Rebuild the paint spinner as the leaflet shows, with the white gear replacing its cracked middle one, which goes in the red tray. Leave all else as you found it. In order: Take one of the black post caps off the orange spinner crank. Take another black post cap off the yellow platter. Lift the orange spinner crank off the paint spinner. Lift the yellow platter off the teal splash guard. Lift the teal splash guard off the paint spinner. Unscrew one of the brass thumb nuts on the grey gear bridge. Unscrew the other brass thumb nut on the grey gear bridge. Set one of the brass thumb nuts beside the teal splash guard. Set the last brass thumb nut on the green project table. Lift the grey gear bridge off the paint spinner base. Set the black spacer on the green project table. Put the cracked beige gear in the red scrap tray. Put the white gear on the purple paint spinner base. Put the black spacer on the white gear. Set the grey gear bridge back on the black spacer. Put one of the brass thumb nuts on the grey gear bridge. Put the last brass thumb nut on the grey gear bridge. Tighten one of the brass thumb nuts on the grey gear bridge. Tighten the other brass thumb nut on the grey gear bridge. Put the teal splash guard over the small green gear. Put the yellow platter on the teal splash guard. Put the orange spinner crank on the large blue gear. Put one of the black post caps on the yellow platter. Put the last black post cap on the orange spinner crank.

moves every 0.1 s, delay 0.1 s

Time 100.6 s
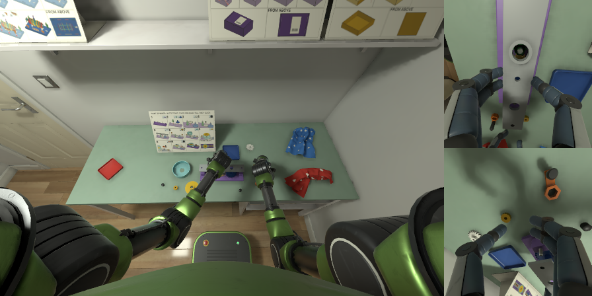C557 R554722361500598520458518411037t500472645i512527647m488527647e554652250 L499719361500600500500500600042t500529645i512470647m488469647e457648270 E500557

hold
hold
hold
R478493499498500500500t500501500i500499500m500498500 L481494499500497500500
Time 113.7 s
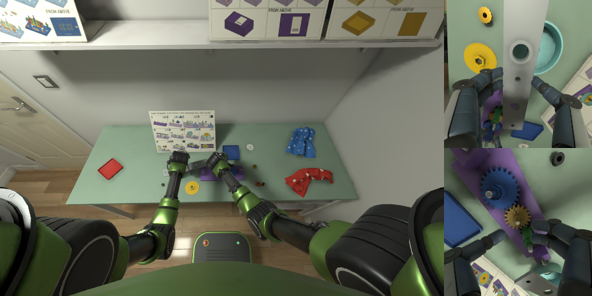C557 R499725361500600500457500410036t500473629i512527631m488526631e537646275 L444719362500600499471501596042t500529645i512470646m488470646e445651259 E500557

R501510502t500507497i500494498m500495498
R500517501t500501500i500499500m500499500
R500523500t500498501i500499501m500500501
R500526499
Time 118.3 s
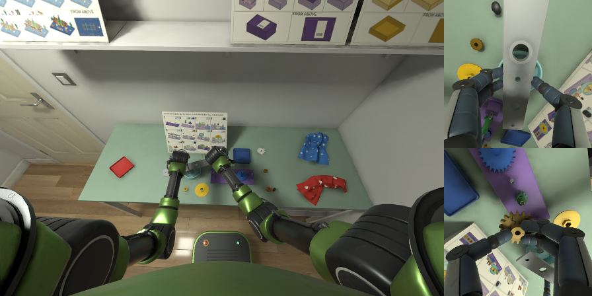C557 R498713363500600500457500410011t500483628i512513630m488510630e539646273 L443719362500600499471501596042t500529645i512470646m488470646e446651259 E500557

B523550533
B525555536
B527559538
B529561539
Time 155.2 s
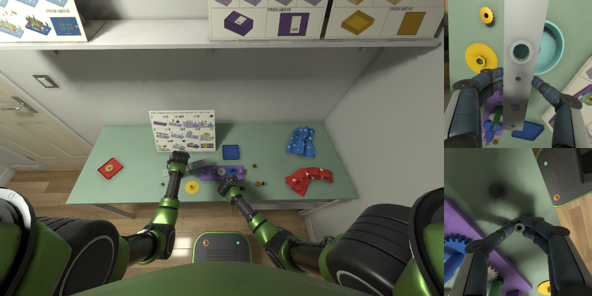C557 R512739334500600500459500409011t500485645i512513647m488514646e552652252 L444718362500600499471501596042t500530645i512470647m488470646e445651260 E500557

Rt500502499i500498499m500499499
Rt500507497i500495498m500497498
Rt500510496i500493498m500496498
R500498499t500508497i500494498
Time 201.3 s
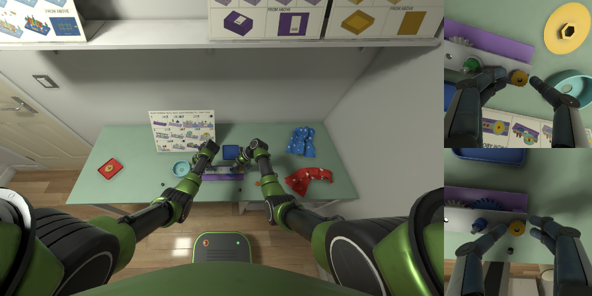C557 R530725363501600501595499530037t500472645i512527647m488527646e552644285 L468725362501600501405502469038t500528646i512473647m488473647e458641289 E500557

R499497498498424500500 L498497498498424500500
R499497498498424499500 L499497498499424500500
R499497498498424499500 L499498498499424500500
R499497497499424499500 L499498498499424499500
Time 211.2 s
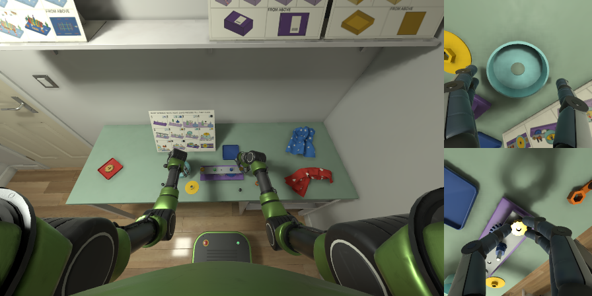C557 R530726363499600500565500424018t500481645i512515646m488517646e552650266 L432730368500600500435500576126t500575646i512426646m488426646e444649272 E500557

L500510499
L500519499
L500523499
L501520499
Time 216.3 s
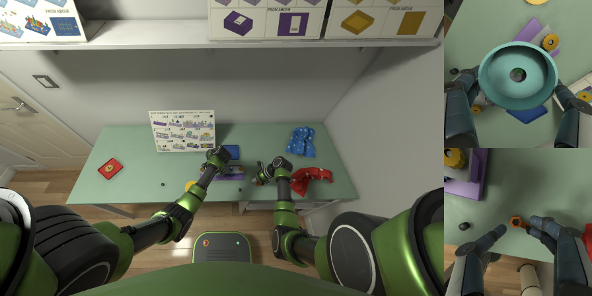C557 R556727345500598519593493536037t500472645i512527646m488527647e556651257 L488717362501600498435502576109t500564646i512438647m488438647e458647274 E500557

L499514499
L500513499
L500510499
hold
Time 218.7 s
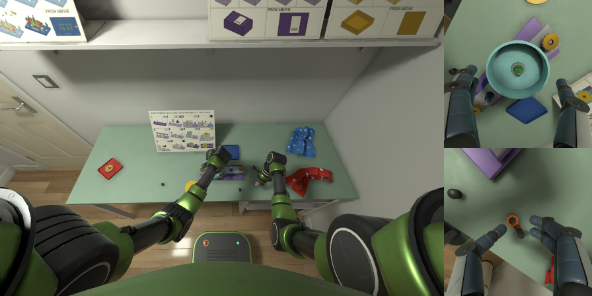C557 R557727345501598520551482584037t500472645i512527646m488527647e556650264 L488716362501600499435501576126t500575645i512426647m488426647e458647274 E500557

hold
hold
hold
hold
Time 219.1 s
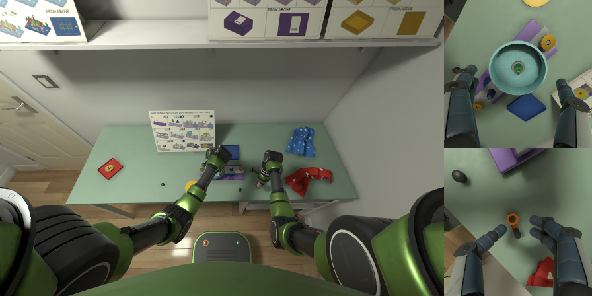C557 R556727345501598520536482591037t500472645i512527646m488527647e556650266 L488714362501600499435501576126t500575645i512426647m488426647e458647273 E500557

hold
hold
L499499500
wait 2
R499500499500477495500 L483500489t500491500i500509500m500508500
R499500499500455491500 L467501478t500488500i500512500m500512500
R499499499500436487500 L453501469500499500500t500488500i500511500
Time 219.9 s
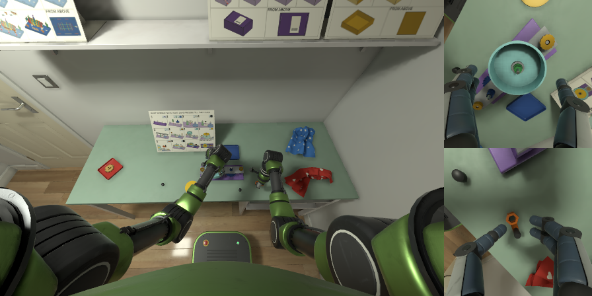C557 R556727345501598520532481593037t500472645i512527646m488527647e555650266 L487714362501600499435501576126t500573646i512428647m488428647e457647273 E500557

R499499498499430485500 L448502466t500489499i500510499m500510499
R499499498499427484500 L447505465t500489500i500511500m500510500
R499499498499427484500 L449511466t500488500i500511500m500511500
R500499499499426484500 L453522469500499501500t500488500i500512500m500512500
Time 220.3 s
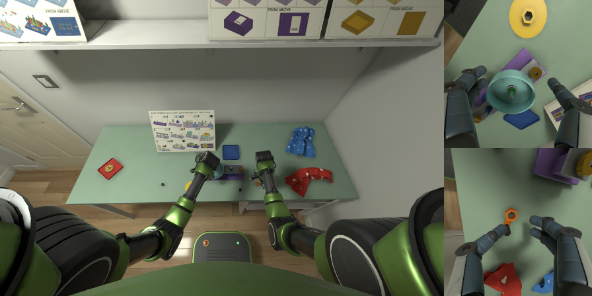C557 R557727345501598520460482590037t500472645i512527646m488527647e554650265 L472715352501600499434501575098t500558645i512443647m488442647e449651260 E500557

R500499498499426484500 L458532472t500488500i500511500m500511500
R500499498500426484500 L462540474t500488500i500511500m500511500
R500499498500430485500 L466542476t500488500i500512500m500512500
R500499498500449489500 L476532482501499500500t500488500i500512500m500512500
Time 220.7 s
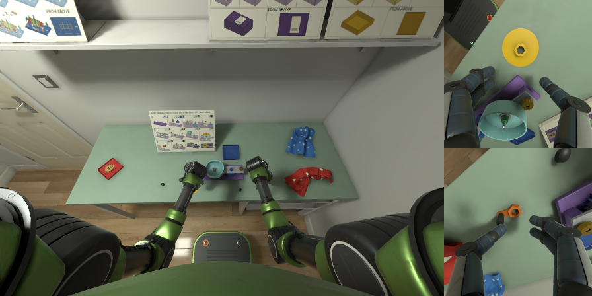C557 R556727345500598520405494532037t500472645i512527646m488527647e553651256 L458723343500600499433501575071t500544646i512456647m488455647e444652249 E500557

Lt500495500i500512500m500512500
R500499499501488497500 Lt500495500i500505500m500505500
Lt500496500i500505500m500505500
Lt500495499i500502499m500502499
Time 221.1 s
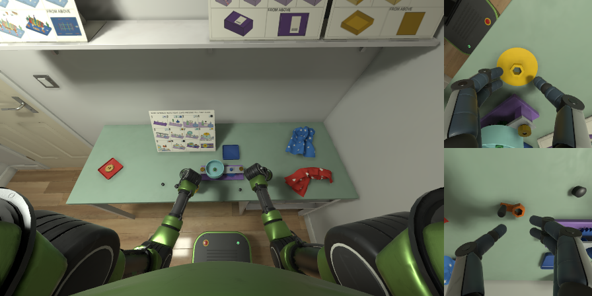C557 R557727345501598520401503488037t500472645i512527646m488527647e554652250 L452731339501600500433501574049t500534646i512468647m488468647e444652246 E500557

Lt500498500i500502500m500503500
L499501499
L499509498500501500500m500501500
L499518498
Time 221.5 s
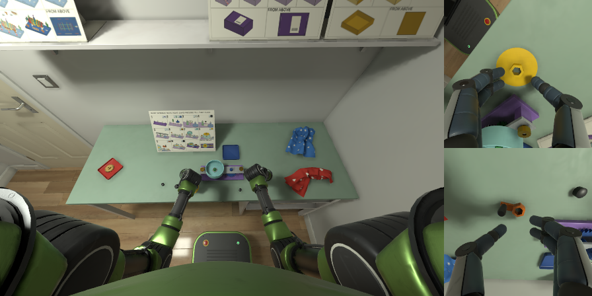C557 R556727345501598520401504487037t500472645i512527646m488527647e554652249 L451731339500600500433500574043t500531645i512470647m488470647e443652245 E500557

L500521499
L500519499
L500512499
hold
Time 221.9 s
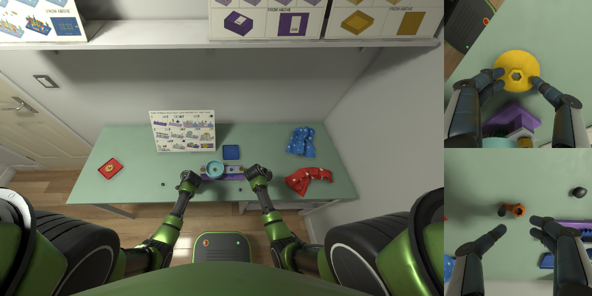C557 R556727345501598520401504487037t500472645i512527646m488527647e554652249 L451737339500600499433501575043t500531646i512470647m488471646e444652247 E500557

hold
hold
hold
Lt500496500i500505500m500504500
Lt500495500m500505500
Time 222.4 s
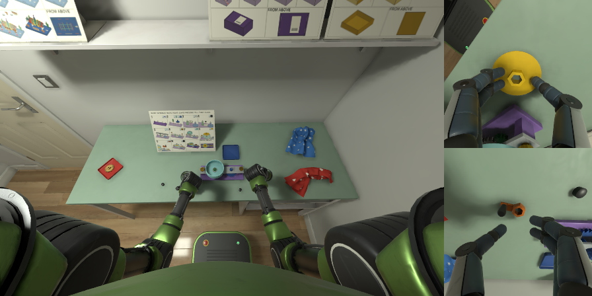C557 R556727345501598520401504487037t500472645i512527646m488527647e554652249 L451739339500600500433500575043t500531646i512470647m488471646e444652247 E500557

Lt500495500i500505500
Lt500495500i500506500m500505500
Lt500495500i500505500m500505500
Lt500495500i500506500m500505500
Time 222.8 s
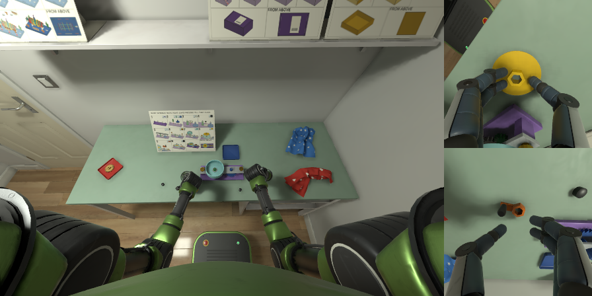C557 R556727345501598520401504487037t500472645i512527646m488527647e554652249 L451739339500600500433500575033t500526646i512476647m488476646e444652247 E500557

Lt500495500i500506500m500505500
Lt500495500i500506500m500505500
Lt500495500i500501500m500505500
Lt500500499m500505500
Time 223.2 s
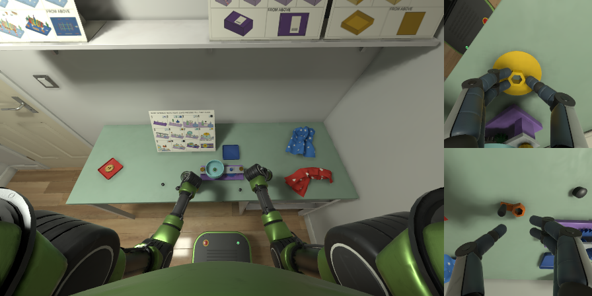C557 R556727345501598520401504487037t500472645i512527646m488527647e554652249 L451739339500600500433500575022t500521646i512481647m488482647e444652247 E500557

Lt500497499i500504499m500502500
Lt500493497i500508497m500504498
Lt500488496i500510497m500506497
Lt500488496m500507497
R500499499500496499500 L500499499
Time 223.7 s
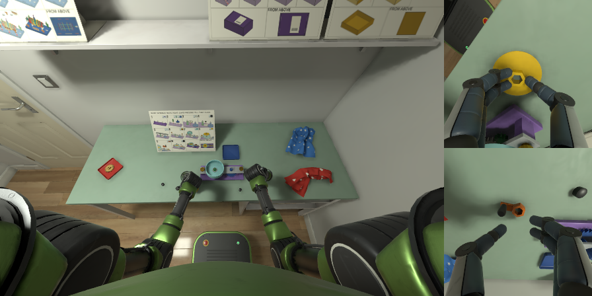C557 R556727345501598520401504487037t500472645i512527646m488527647e554652249 L451739339500600500433501575020t500520645i512482647m488483646e444652247 E500557

R500500499500477496500 L500494499i500509497
R500500499500456491500 L501486500
R500500499500439488500 L507472504500498500500
R500499498500432486500 L514461509500496500500
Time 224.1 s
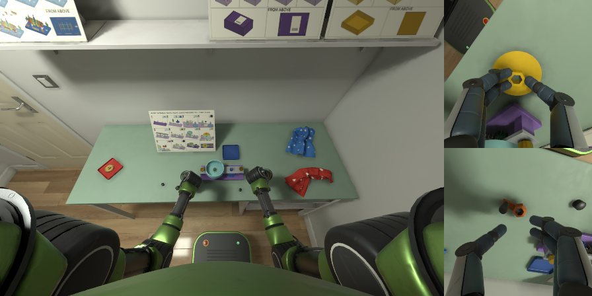C557 R556727345500598520409508460037t500472645i512527646m488527647e555652246 L451737339500600500433501575019t500519645i512482647m488483646e444652247 E500557

R500498498501437487500 L520459512500495500500
R501498499501445489500 L523462514500494500500
R501498501502452491500 L524467515500494500500
R502499501499463493500 L528468518500493500500
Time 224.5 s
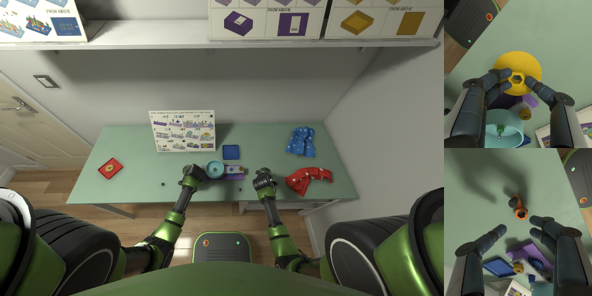C557 R556727345500598518455516412037t500472645i512527646m488527647e556651237 L457724343500600500429500571019t500519645i512482647m488483646e444652249 E500557

R502500502494477496500 L536468523500490500500
R501502502489489498500 L544471529500488500500
R500503502485496500500 L552480534499486500500
R500503501486498500500 L555490536499485500500
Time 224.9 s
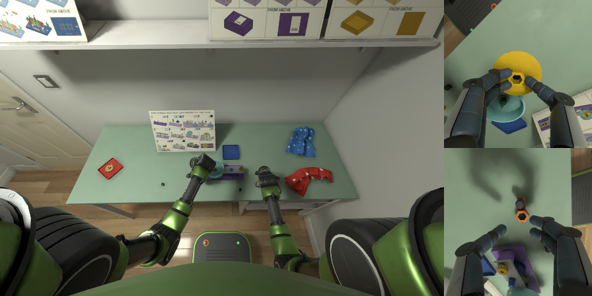C557 R557728345500599511480511403037t500472645i512527646m488527647e555651237 L469715351500600500422500563019t500519645i512482647m488483646e448651258 E500557

R500501500490499500500 L556498536500485500500
L546501529500488500500
L529501517500492500500
hold
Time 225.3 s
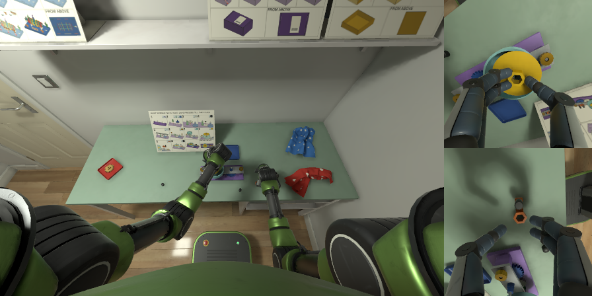C557 R556728344500600501481501402037t500472645i512527646m488527647e554652242 L485714361500600500414500550019t500519645i512482647m488483646e459646275 E500557

hold
hold
hold
hold
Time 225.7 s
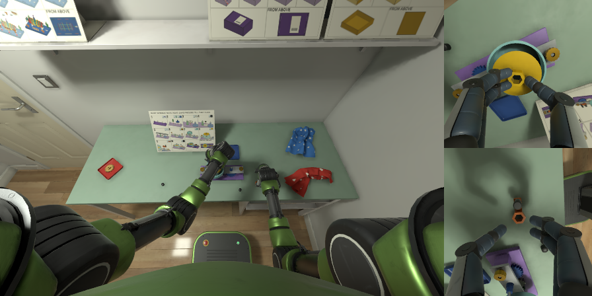C557 R556728345500600500481500402037t500472645i512527646m488527647e555652243 L487714363500600500412500548019t500519645i512482647m488483646e461645280 E500557

hold
L500506500500501499500
L500513500
L500518499
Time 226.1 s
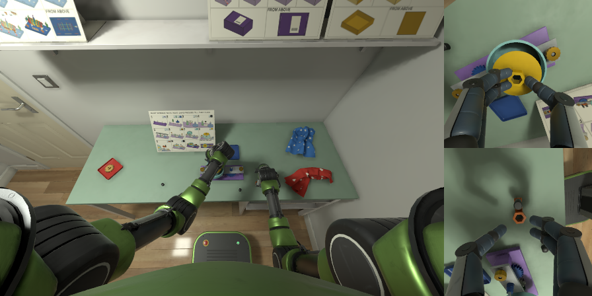C557 R556728345500600500481500402037t500472645i512527646m488527647e554652243 L487715363500600499413501549019t500519645i512482647m488483646e461645279 E500557

L500519499
L500518499
L500515500
L500510499
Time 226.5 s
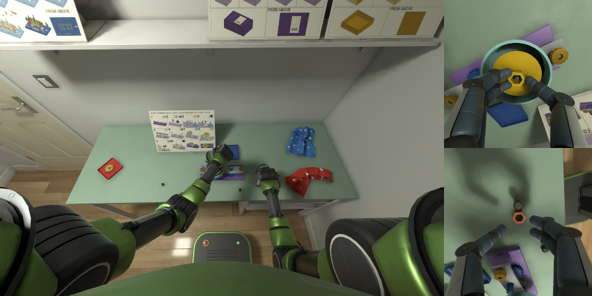C557 R556728345500600500481500402037t500472645i512527646m488527647e554652243 L488721363501600499413501549019t500519645i512482646m488483646e462644281 E500557

hold
L499509498500500500500
hold
hold
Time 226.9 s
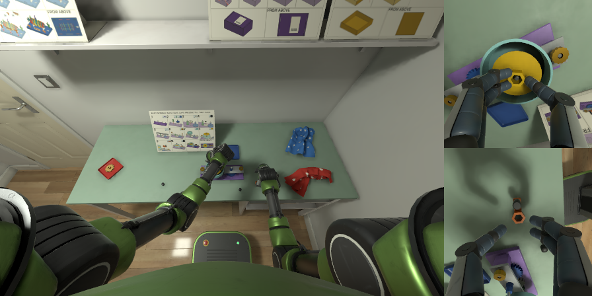C557 R556728345500600501481500402037t500472645i512527646m488527647e554652245 L488721364500600500413500549019t500519645i512482646m488483646e463644283 E500557

hold
L499501498
L499492498501500499500
L499484498502500499500
L499477498
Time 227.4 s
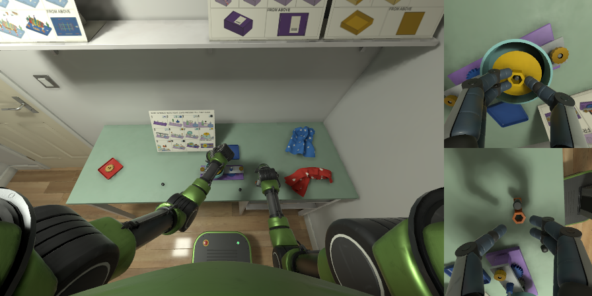C557 R556728345500600500481500402037t500472645i512527646m488527647e554652244 L488721363500600500413501549019t500519645i512482646m488483646e462644282 E500557

L499480497
L499487497
hold
hold
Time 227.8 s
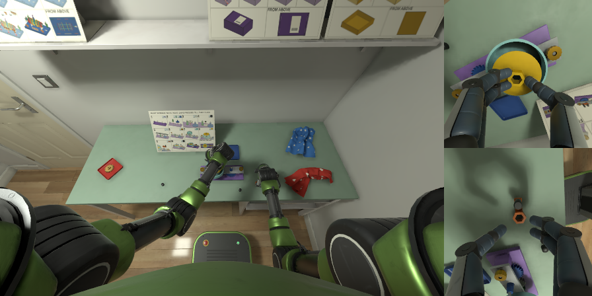C557 R556728345500600500481500402037t500472645i512527646m488527647e554652243 L487715363501600501413500549019t500519645i512482646m488483646e461645278 E500557

hold
hold
L499506499499500500500
L499513499
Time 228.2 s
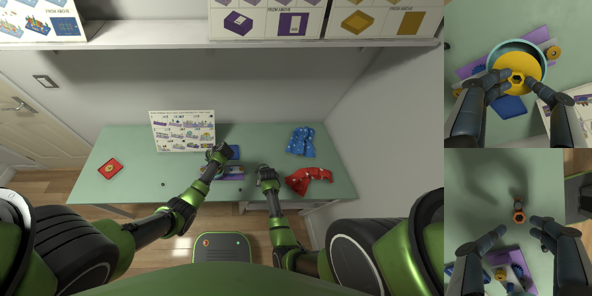C557 R556728345500600500481500402037t500472645i512527646m488527647e554652243 L487715363501600501413500549019t500519645i512482646m488483646e461645278 E500557

L499518499499500501500
L500519499
L500517499
L500514500
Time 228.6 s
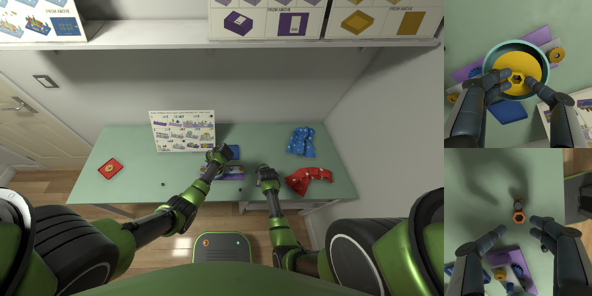C557 R556728345500600500481500402037t500472645i512527646m488527647e554652243 L487720363500600500413500549019t500519645i512482646m488483646e462644280 E500557

L499509499
L499509499
hold
hold
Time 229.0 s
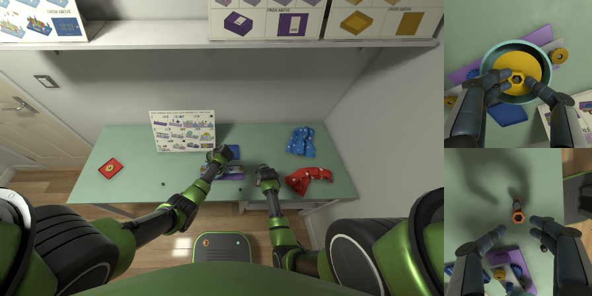C557 R556728345500600501481501402037t500472645i512527646m488527647e555652245 L487721364500600500413500549019t500519645i512482646m488483646e462644283 E500557

hold
hold
L499501499
L499492499
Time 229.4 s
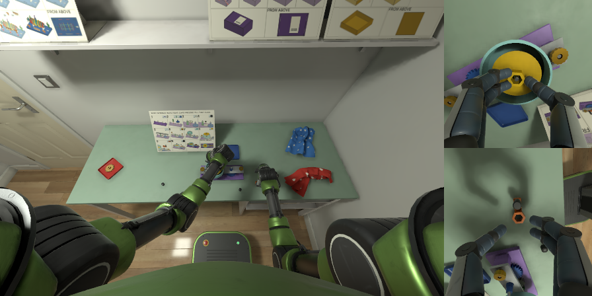C557 R556728345500600501481500402037t500472645i512527646m488527647e554652244 L487721364500600500413500549019t500519645i512482646m488483646e462644282 E500557

L499484499
L500477499
L500479498
hold
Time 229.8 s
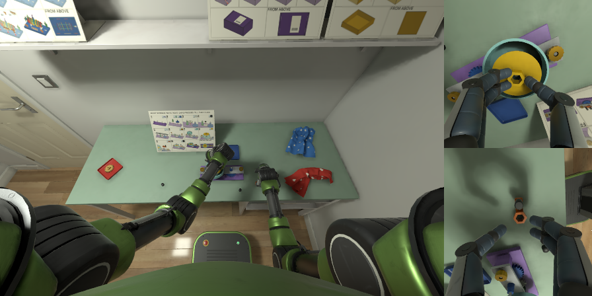C557 R556728344500600500481500402037t500472645i512527646m488527647e554652243 L487717363500600500413500549019t500519645i512482646m488483646e462644279 E500557

hold
hold
hold
L499506500
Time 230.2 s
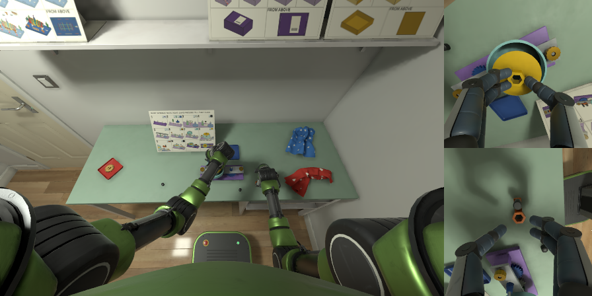C557 R556728345500600500481500402037t500472645i512527646m488527647e554652243 L487715363500600500413500549019t500519645i512482646m488483646e461645280 E500557

L499513499
L499518499500501500500
L499518499
L499517499
